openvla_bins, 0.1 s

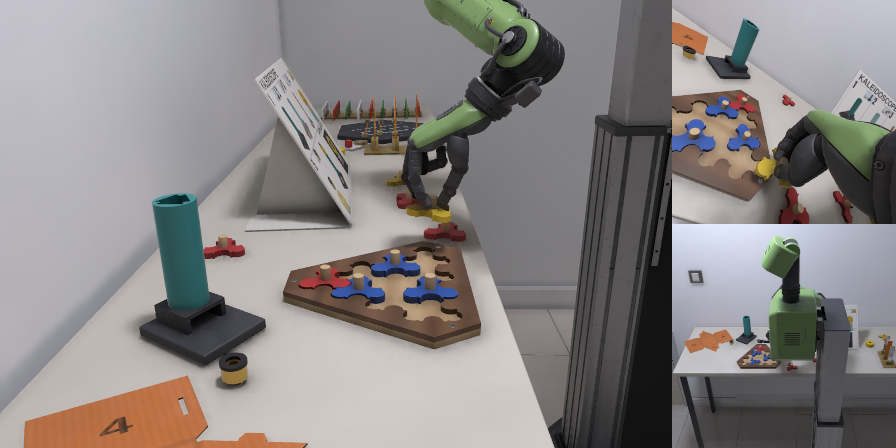R 136 -35 814, 0 92 38, -98 -8 20, 5, tips 15 36 124, 24 56 125, 5 57 125, -10 43 56. Base. Camera 344, -4 -94 -35

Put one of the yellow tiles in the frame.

119 136 109 126 112 122 0 128 128 128 128 128 128 128 128 128 128 128 128 128 128 128
